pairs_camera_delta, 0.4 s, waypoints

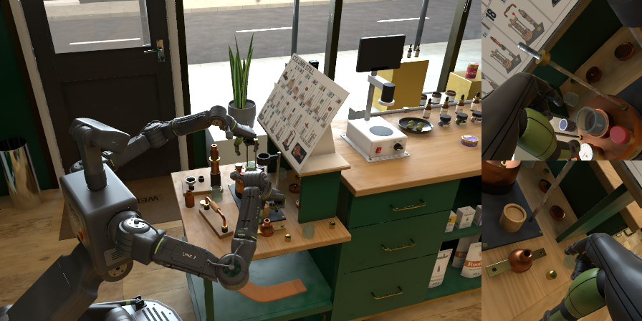R 101 189 1510, 1 87 50, 63 -39 67, 72, tips 15 -12 123, 15 106 124, 6 44 75, -10 40 67, -21 39 59. L 26 -39 1762, 5 75 66, -96 21 -16, 37, tips 15 -11 124, 15 -82 125, 7 -43 74, -10 -41 66, -21 -39 59. Base. Camera 1074, -1 -86 -50

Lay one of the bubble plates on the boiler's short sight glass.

R: position x=+0 y=+0 z=+0 grip=-1 thumb thumb_x=+0 thumb_y=+0 thumb_z=+0 index index_x=+0 index_y=+0 index_z=+0 middle middle_x=+0 middle_y=+0 middle_z=+0 ring ring_x=+0 ring_y=+0 ring_z=+0 little little_x=+0 little_y=+0 little_z=+1 | L: position x=-68 y=-53 z=-3 rotation rx=-6.4 ry=-7.2 rz=-9.4 grip=+5 thumb thumb_x=+0 thumb_y=+4 thumb_z=+0 index index_x=+0 index_y=-5 index_z=+0 middle middle_x=-1 middle_y=+0 middle_z=+0 ring ring_x=+0 ring_y=+0 ring_z=-1 little little_x=+0 little_y=+0 little_z=+0 | base forward=+0 left=+0 turn_left=+0.0
